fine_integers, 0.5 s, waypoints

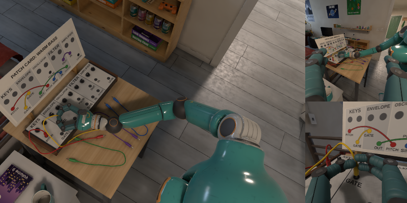R 665 -179 86, 98 21 -3, 21 -98 3, 0, tips 0 -9 127, 12 5 130, -12 10 131. L 326 207 350, 28 -96 -7, -96 -28 -2, 126, tips 0 75 145, 12 -74 147, -12 -74 147. Base. Camera 286 175 1071, 3 -51 -86, -93 -33 15
66513,-17914,8603,-21559,-2626,-20902,0,0,-888,12734,1151,477,12994,-1152,993,13130,32604,20729,34955,14689,-11205,13908,12610,0,7515,14544,1152,-7408,14653,-1151,-7408,14653,0,0,0

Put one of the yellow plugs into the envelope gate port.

66416,-17904,6635,-21651,-2665,-20825,0,0,634,11684,1152,-788,12077,-1152,-818,12012,32633,20725,34984,14689,-11204,13908,12610,0,7515,14544,1151,-7410,14652,-1152,-7410,14652,-12,-10,-2
